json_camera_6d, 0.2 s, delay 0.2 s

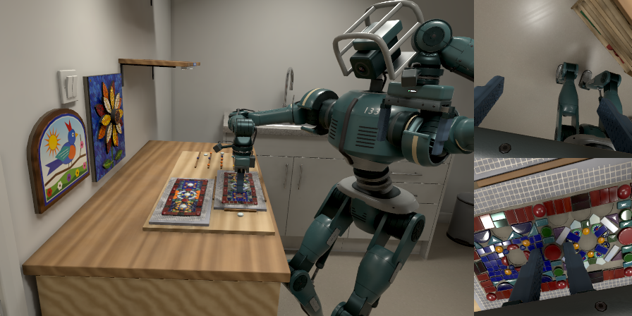R 10 100 1077, -5 95 29, -2 -30 95, 25. L 364 -35 666, -5 95 29, -55 -27 79, 110. Base. Camera 449, 5 -95 -29
{"right": {"position": [0.010, 0.100, 1.077], "rotation": [-0.998, -0.045, -0.038, -0.023, -0.296, 0.955], "gripper": 0.025}, "left": {"position": [0.364, -0.035, 0.666], "rotation": [-0.835, 0.118, -0.537, -0.548, -0.273, 0.791], "gripper": 0.110}, "base": [0.000, 0.000, 0.000]}

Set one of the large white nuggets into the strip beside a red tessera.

{"right": {"position": [0.011, 0.084, 1.048], "rotation": [-0.978, 0.007, -0.210, -0.202, -0.298, 0.933], "gripper": 0.035}, "left": {"position": [0.364, -0.035, 0.666], "rotation": [-0.835, 0.118, -0.538, -0.548, -0.273, 0.791], "gripper": 0.110}, "base": [0.000, 0.000, 0.000]}
